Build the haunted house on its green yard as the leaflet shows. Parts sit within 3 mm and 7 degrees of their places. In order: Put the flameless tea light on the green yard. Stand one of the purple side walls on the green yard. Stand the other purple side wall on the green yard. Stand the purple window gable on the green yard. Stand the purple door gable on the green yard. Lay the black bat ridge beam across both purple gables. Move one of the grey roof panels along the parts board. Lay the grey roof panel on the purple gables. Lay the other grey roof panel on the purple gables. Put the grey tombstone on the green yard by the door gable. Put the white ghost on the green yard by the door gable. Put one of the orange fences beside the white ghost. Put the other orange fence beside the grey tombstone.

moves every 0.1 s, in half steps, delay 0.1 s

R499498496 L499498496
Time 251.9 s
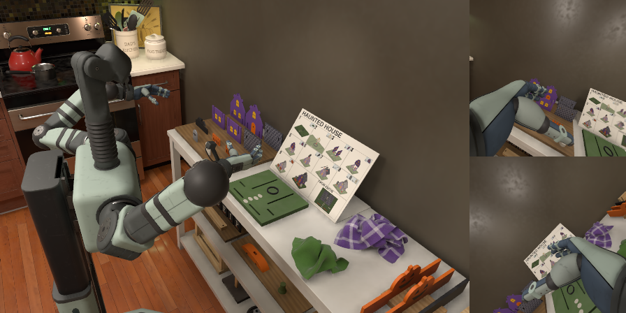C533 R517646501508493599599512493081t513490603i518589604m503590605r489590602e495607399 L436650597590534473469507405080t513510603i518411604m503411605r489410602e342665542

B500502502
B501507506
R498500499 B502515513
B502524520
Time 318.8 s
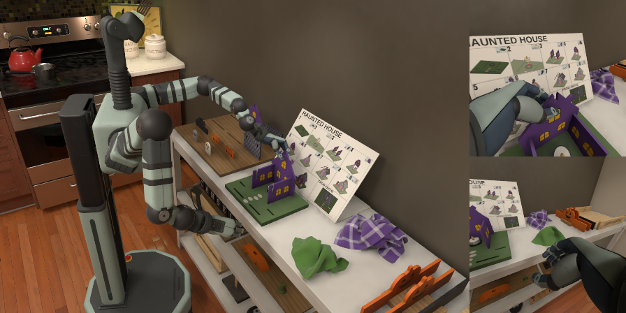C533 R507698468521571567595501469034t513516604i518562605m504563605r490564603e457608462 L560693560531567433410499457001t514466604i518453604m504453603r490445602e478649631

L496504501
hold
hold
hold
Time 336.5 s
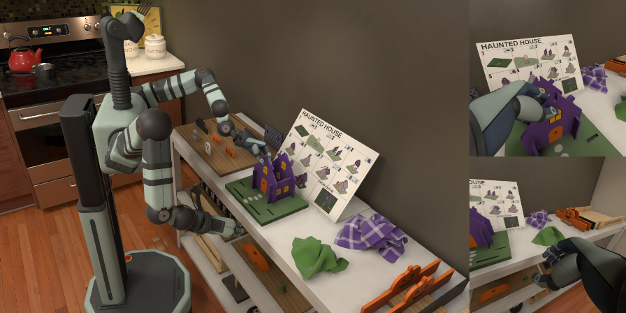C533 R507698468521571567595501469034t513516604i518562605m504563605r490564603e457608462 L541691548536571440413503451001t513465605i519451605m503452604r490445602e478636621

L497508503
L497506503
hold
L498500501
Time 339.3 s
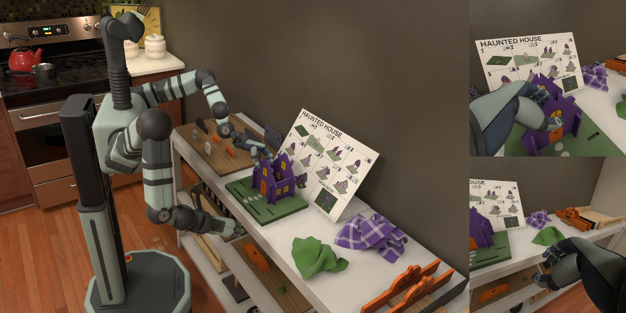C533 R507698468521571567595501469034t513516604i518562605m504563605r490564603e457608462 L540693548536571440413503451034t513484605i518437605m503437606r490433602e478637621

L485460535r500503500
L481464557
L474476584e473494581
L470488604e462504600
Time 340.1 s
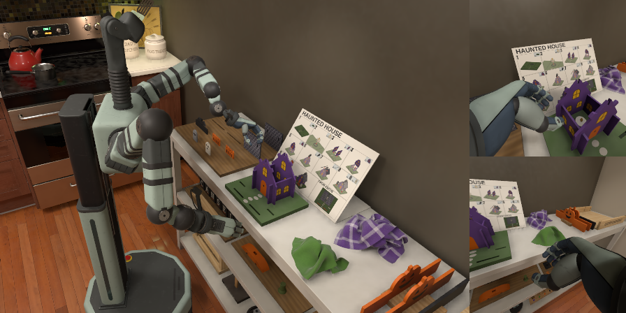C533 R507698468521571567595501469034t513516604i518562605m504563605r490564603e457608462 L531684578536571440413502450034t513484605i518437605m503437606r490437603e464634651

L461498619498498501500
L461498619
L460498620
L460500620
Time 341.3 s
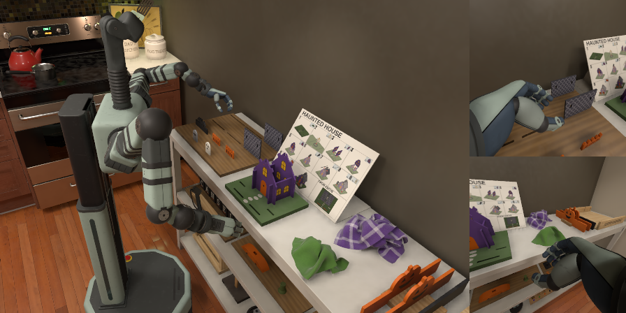C533 R507698468521571567595501469034t513516604i518562605m504563605r490564603e457608462 L498683647537571440415501448034t513484605i518437605m503437606r490437603e395663681

L442496567
L461496545
L478498525
L490498509500498500500
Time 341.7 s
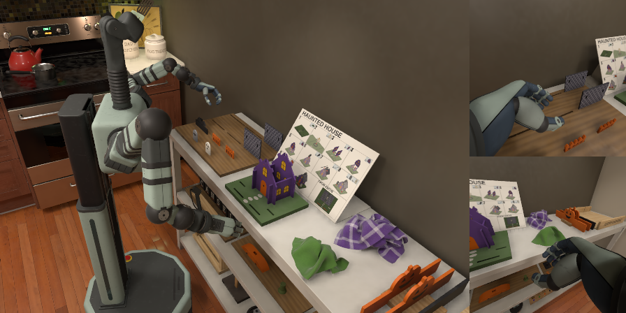C533 R507698468521571567595501469034t513516604i518562605m504563605r490564603e457608462 L485682661537570439415500448034t513484605i518437605m503437606r490437603e383669678

hold
L498498499500500500500
hold
hold
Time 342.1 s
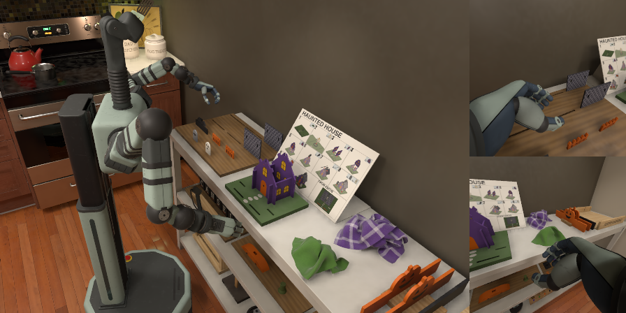C533 R507698468521571567595501469034t513516604i518562605m504563605r490564603e457608462 L484682663537570440415500447034t513484605i518437605m503437606r490437603e382669677

hold
L499498498
L501500496
hold
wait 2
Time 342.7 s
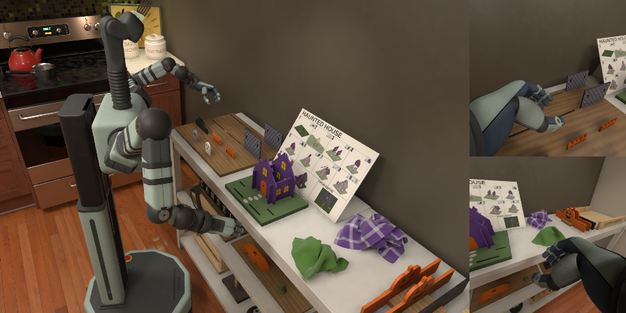C533 R507698468521571567595501469034t513516604i518562605m504563605r490564603e457608462 L484682662537570439415500447034t513484605i518437605m503437606r490437603e382669677

B499503500
B497511500
B493523500
B489536500
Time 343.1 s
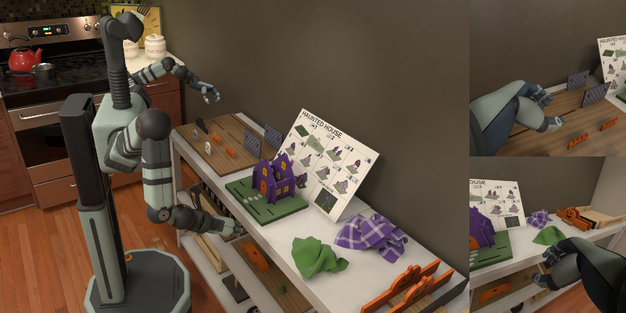C533 R507699470521570568595501469034t513516604i518562605m504563605r490564603e456608463 L484682664537571440415500447034t513484605i518437605m503437606r490437603e382669679

B486546501
B485553501
B483558501
B483560501
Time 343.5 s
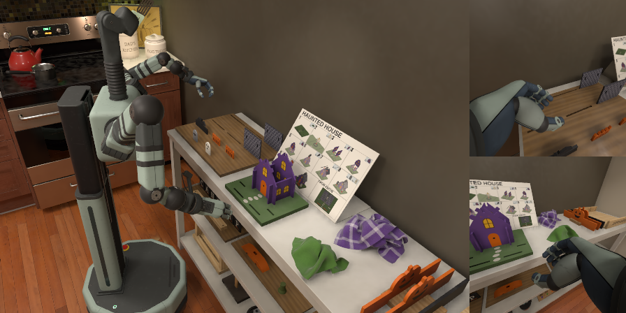C533 R498698491521571567595501469034t513516604i518562605m504563605r490564603e449608481 L474682685538570439415500447034t513484605i518437605m503437606r490437603e374669696

B483559501
B484555500
B485549500
B488541501
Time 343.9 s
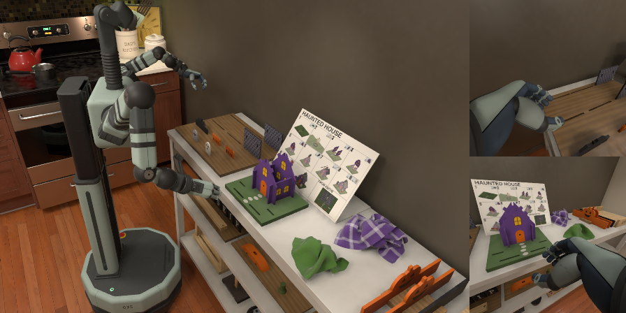C533 R488698514521571567595501469034t513516604i518562605m504563605r490564603e439608505 L464683709538570439415500447034t513484605i518437605m503437606r490437603e364669720

B491530501
B495517500
hold
hold
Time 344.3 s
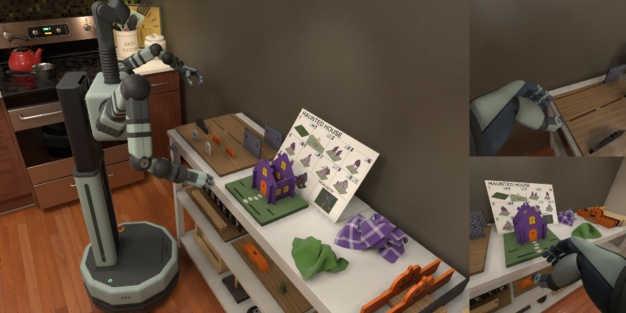C533 R483698526521571567595501469034t513516604i518562605m504563605r490564603e433609518 L459683720538570439415500447034t513484605i518437605m503437606r490437603e358669733

hold
hold
hold
hold
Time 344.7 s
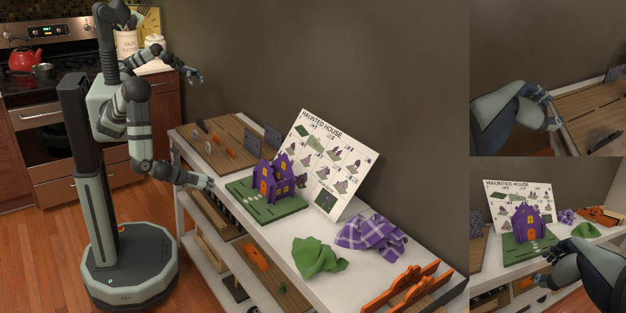C533 R484698524521571568595501469034t513516604i518562605m504563605r490564603e433608518 L460682718538570440415500447034t513484605i518437605m503437606r490437603e358669733

hold
hold
R503502512500498500500
R507502533500494500500
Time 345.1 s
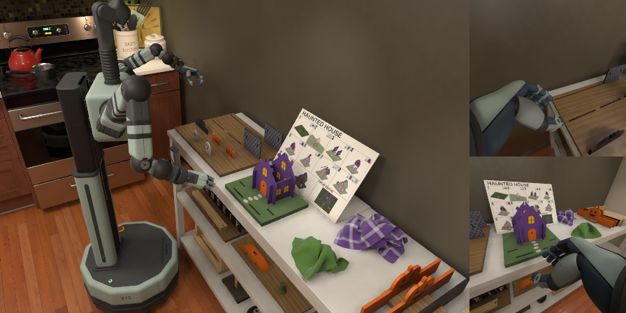C533 R484698525521571567595501469034t513516604i518562605m504563605r490564603e433608518 L460682719538570440415500447034t513484605i518437605m503437606r490437603e358669733

R514504565500490500500
R524504589500486500500
R527508609500482500500
R530508618500480500500
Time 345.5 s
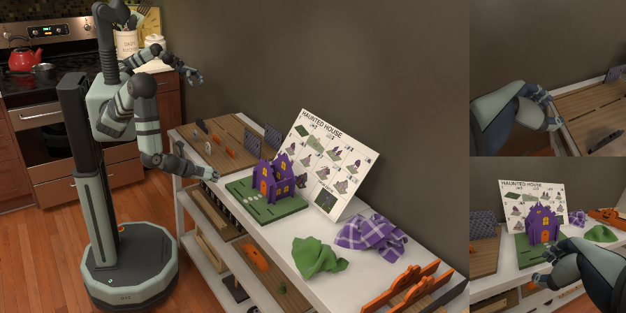C533 R488700543514571569598501479034t513516604i518562605m504563605r490564603e439607525 L460682719538570440415500447034t513484605i518437605m503437606r490437603e358669733

R529508621500480500500
R525508622500480500500
R514506623500480500500e538502574
R504504622500482500500e531502579
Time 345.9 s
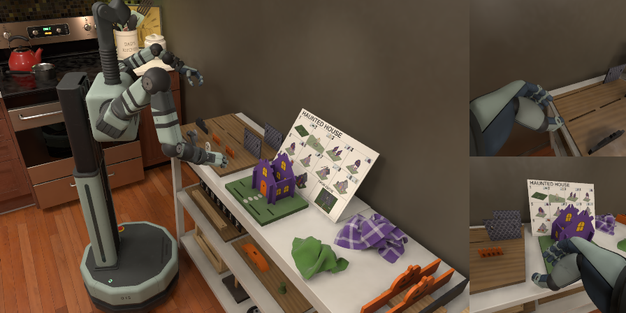C533 R493702566504571570600501493034t513516604i518562605m504563605r490564603e446608535 L460682719538570440415500447034t513484605i518437605m503437606r490437603e358669733

R496502622502482499500e523500581
R492500623502480499500
R490500624499480498500
R490502624499480498500
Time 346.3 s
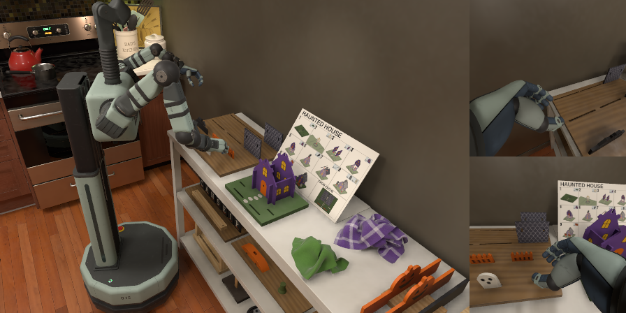C533 R492702593494571571600501507034t513516604i518562605m504563605r490564603e451608553 L460682719538570440415500447034t513484605i518437605m503437606r490437603e358669733

R490500624500480500500
R486500625502480499500
R481502622502480499500
R474504620500480500500e491508555
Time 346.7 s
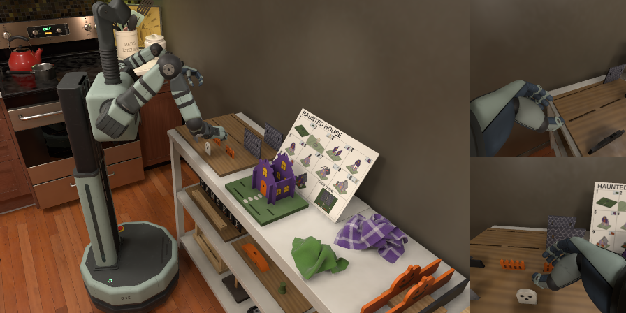C533 R489703620484571569598501522034t513516604i518562605m504563605r490564603e450608571 L460683719538570440415500447034t513484605i518437605m503437606r490437603e358669733

R467504618500482500500e497508532
R462504615500482500500e504514522
R458506616500480500500e513522517
R457508617500480500500e519532515
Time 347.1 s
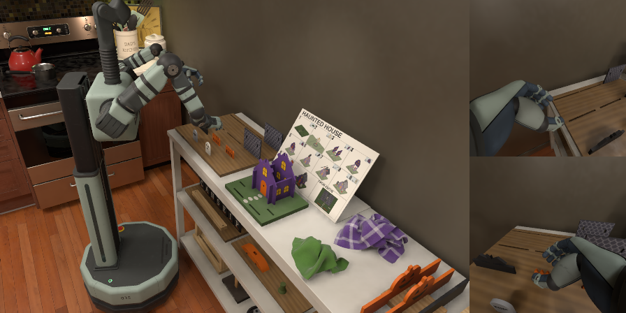C533 R482704645474571566593502536034t513516604i518562605m504563605r490564603e449610580 L460682719538570440415500447034t513484605i518437605m503437606r490437603e358669733

R457508612500482500500e524540518
R458508608502482499500e524546524
R467512587502486499500e525550522
R475518564500490500500e525550516
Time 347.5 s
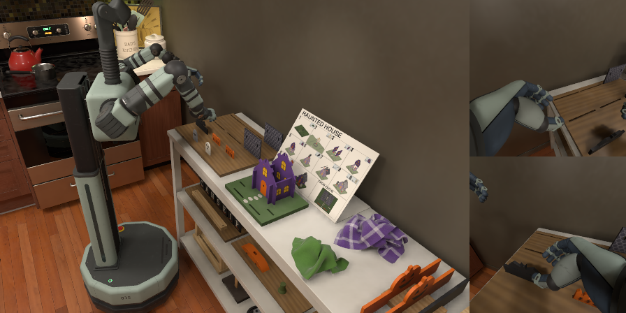C533 R473707669465570562588502548034t513516604i518562605m504563605r490564603e454618584 L460682719538570440415500447034t513484605i518437605m503437606r490437603e358669733

R485516534500494500500e517538510
R493514512
R496508501
hold
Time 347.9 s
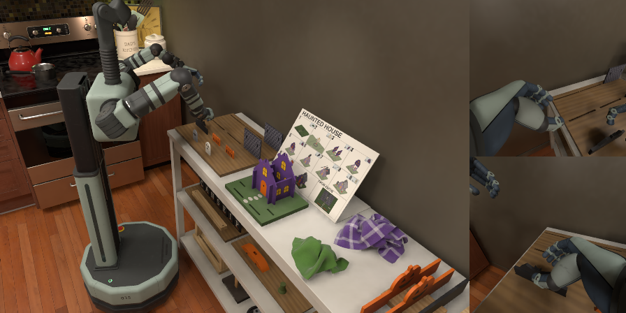C533 R470710676462570560586502551034t513516604i518562605m504563605r490564603e457626586 L460683719538570440415500447034t513484605i518437605m503437606r490437603e358669733

hold
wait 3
R498504499m500499500r500498500
R496512501t500504500i499496500m500496500r500494500
R493524504e514530504
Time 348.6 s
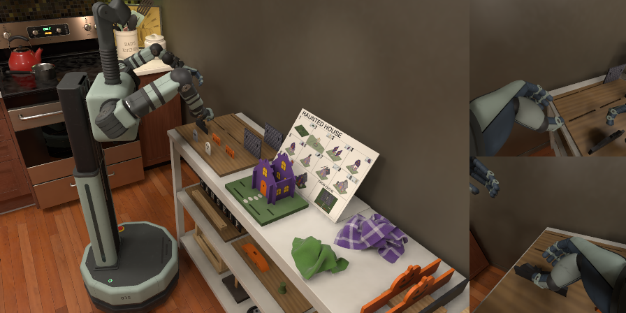C533 R470711676463570560586502551034t513516604i518562605m504563605r490563603e458626586 L460682719538570440415500447034t513484605i518437605m503437606r490437603e358669733

R491532507m500496500r500494500e520540498
R493528504t500503500i500496500m500496500e515536502
R496518501i500496500m500496500
R496508501t499503500
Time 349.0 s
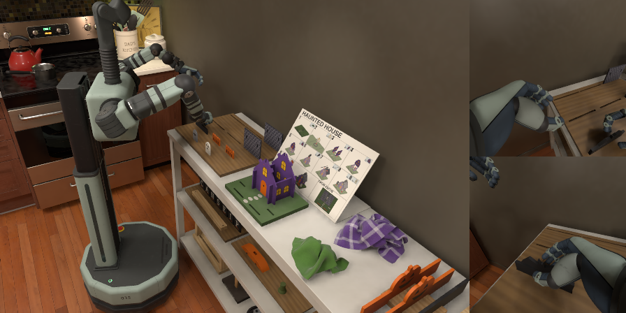C533 R469717678462570560586502551024t513520604i517557605m504557605r490556603e461633587 L460683719538570440415500447034t513484605i518437605m503437606r490437603e358669733

hold
Rt500501500m499500500
Rt501506499i500496499m500499500
Rt501505500i501497500m500496500
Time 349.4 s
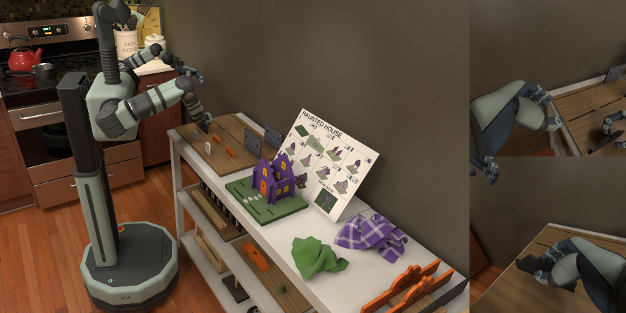C533 R469718678463570560586502551020t513523604i517555605m503555605r490556603e461634587 L460682719538570440415500447034t513484605i518437605m503437606r490437603e358669733

Rt500506500i501496500m500495499
Rt500506501i501497500m500495499
Rt500507500i500496499m500494498
Rt501508499i500495499
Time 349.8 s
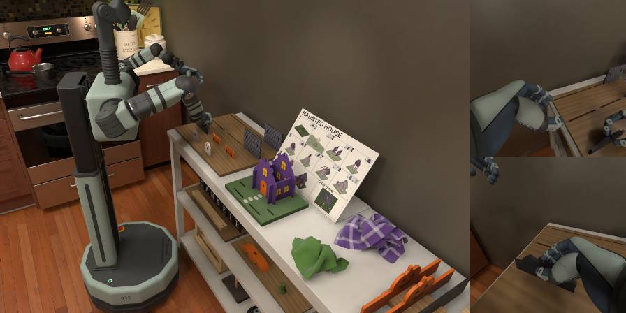C533 R469718678463570560586502551008t513529604i518550605m503550604r490556603e461634587 L460682719538570440415500447034t513484605i518437605m503437606r490437603e358669733

Rt501507498i499495499m500495498
Rt502510497m500495498
Rt501512497i499495499
hold
Rt501513495i500494498m500495498
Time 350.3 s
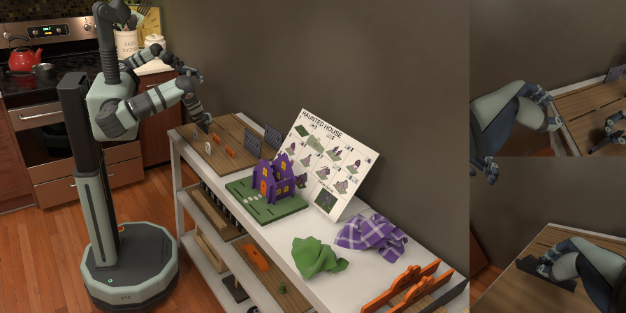C533 R469718678463570560586502551002t513533604i518548605m503548603r490556603e461634587 L460682719538570440415500447034t513484605i518437605m503437606r490437603e358669733

R497500497t501515494i500493497
Rt500515494
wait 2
R499494498
R499488496
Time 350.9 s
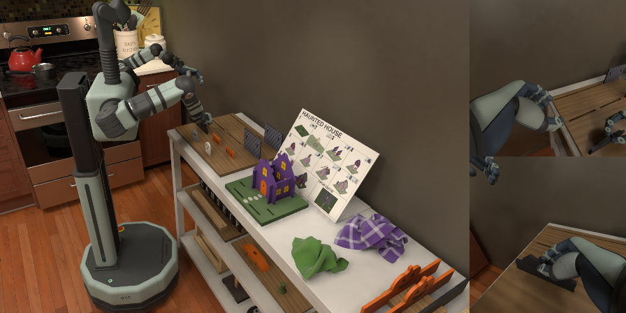C533 R469718678463570560586502551001t513534604i518548605m503548604r490556603e461634587 L460682719538570440415500447034t513484605i518437605m503437606r490437603e358669733

R500474492
R502462485500504500500
R506450463500512500500
R512442440500518500500
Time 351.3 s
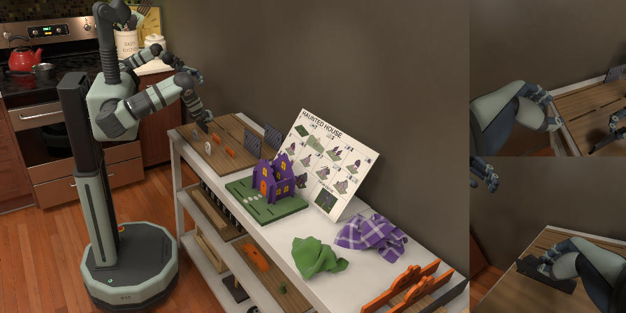C533 R469712676464571561587502549001t513534604i518548605m503548604r490556603e460629585 L460683719538570440415500447034t513484605i518437605m503437606r490437603e358669733

R526444416500526500500
R536448402500532500500
R549456394500536500500
R558460396500536500500
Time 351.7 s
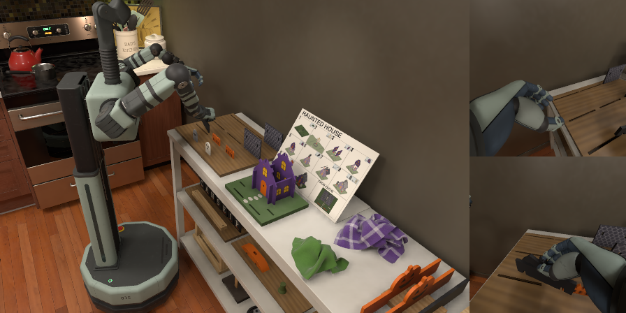C533 R476701658477571567595502531001t513534604i518548605m503548604r490556603e457617572 L460682719538570440415500447034t513484605i518437605m503437606r490437603e358669733

R561466399500534500500
R562468399500534500500
R564468398499536498500
R564466398499536498500
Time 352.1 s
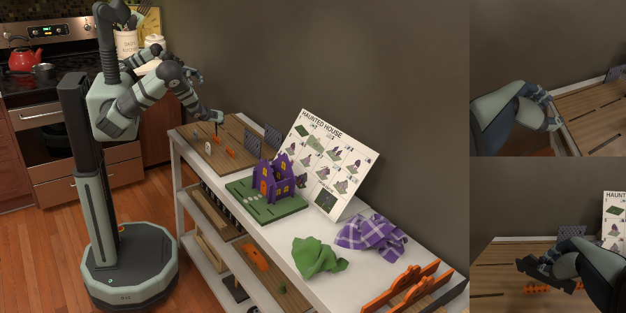C533 R493693634498571571600501501001t513534604i518548605m503548604r490556603e451608554 L460682719538570440415500447034t513484605i518437605m503437606r490437603e358669733

R564466398500536500500
R564468398500536500500
R567468400500536500500
R567468400500536500500
